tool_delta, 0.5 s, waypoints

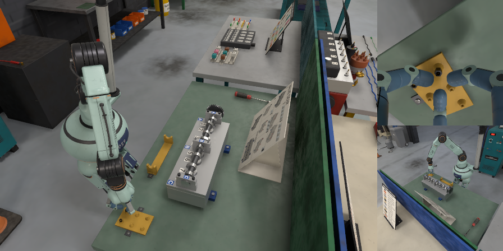R -265 902 543, 0 100 0, 98 0 19, 19, tips 0 -18 132, 16 9 133, -15 9 133. Base. Camera 945, -1 66 75, 100 2 0

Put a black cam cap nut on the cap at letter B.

R499499528500500500500t500500500i500500500m501500500
